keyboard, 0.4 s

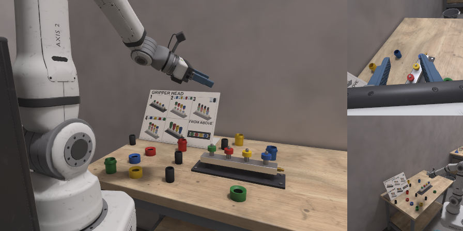R 109 66 775, 88 43 20, 11 22 -97, 54. Camera 432, 0 23 97, 100 2 0

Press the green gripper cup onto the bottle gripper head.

> a68 f47 w49 q8 j7
